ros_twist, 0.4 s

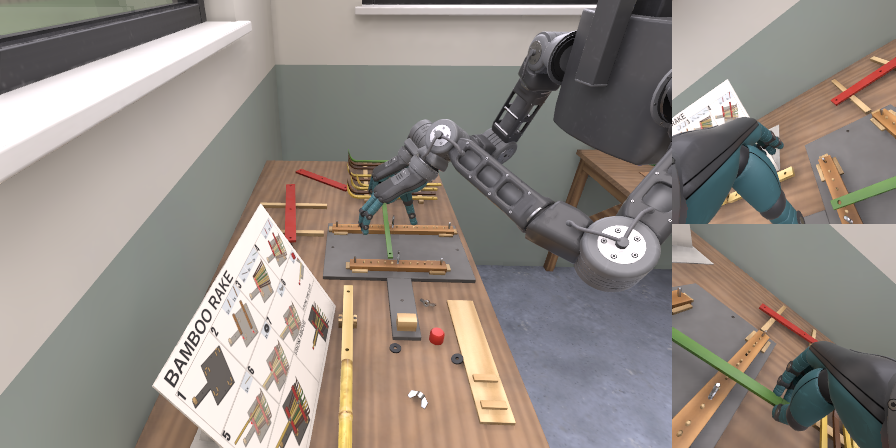R 485 -218 61, 0 -3 -100, 98 -17 0, 8, tips 15 36 124, 24 59 125, 6 59 125, -10 43 56. L 548 60 160, 0 0 -100, -100 0 0, 96, tips 15 12 123, 21 -106 124, 4 -106 125, -13 -107 122. Base. Camera 774 815 650, -12 -84 -54, -99 14 0

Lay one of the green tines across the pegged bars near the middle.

right_twist: {linear: {x: 0.006, y: 0.000, z: -0.043}, angular: {x: -0.03, y: 0.02, z: 0.09}}
right_gripper: {position: 0.000}
right_thumb: {thumb_x: 0.000, thumb_y: 0.000, thumb_z: 0.000}
right_index: {index_x: 0.000, index_y: 0.000, index_z: 0.000}
right_middle: {middle_x: 0.000, middle_y: 0.000, middle_z: 0.000}
right_ring: {ring_x: 0.000, ring_y: 0.000, ring_z: 0.000}
left_twist: {linear: {x: 0.000, y: 0.000, z: 0.000}, angular: {x: 0.00, y: 0.00, z: 0.00}}
left_gripper: {position: 0.096}
left_thumb: {thumb_x: 0.000, thumb_y: 0.000, thumb_z: 0.000}
left_index: {index_x: 0.000, index_y: 0.000, index_z: 0.000}
left_middle: {middle_x: 0.000, middle_y: 0.000, middle_z: 0.000}
left_ring: {ring_x: 0.000, ring_y: 0.000, ring_z: 0.000}
cmd_vel: {linear: {x: 0.000, y: 0.000}, angular: {z: 0.000}}
